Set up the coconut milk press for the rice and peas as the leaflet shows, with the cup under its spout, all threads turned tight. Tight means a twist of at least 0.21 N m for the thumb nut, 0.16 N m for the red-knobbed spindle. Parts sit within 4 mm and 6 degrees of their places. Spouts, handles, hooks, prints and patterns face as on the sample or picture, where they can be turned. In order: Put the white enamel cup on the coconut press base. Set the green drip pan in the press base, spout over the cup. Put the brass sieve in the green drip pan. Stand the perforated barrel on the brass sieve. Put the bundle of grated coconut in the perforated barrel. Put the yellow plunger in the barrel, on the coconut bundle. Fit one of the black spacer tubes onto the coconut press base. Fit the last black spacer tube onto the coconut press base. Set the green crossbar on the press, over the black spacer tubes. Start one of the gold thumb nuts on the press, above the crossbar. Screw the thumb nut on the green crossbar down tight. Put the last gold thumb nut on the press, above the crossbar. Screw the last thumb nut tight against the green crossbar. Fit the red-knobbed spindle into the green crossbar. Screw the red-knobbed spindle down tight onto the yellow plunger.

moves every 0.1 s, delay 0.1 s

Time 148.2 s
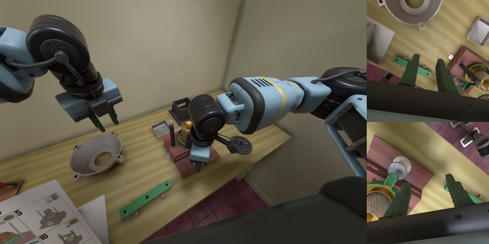C545 R508597299501600500483500402061e583534310 L439563310489599510568500573030e382513260 E488545

R448514479500475500500e440506506 L442497469497499498500
R448515479500475500500e440506501 L443496469497500498500
R449520480500476500500e442512496 L443496469497500498500
R453527481500478500500e448518493 L443496470497500498500
R460536484500481501500e456522490 L443497470497500497500
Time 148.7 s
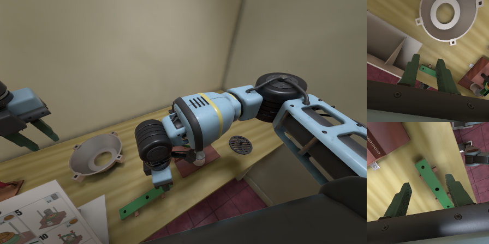C545 R479606287501600500530500405061e550539312 L407561293494600505568501573030e361521232 E488545

R468540487500485501500 L444498470497500497500
R477534491501490501500 L447500472498500498500
R485525494501494500500 L453505474498500499500
R493512498 L465508481498500499500
R499504500 L477509488
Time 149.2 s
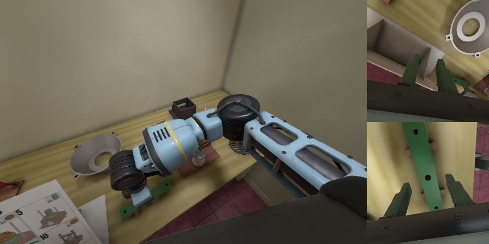C545 R462624280501600501553500415061e532551307 L377561278499600501568500573030e355531207 E488545

L489506495
L497502499
hold
hold
R500510499499500501500
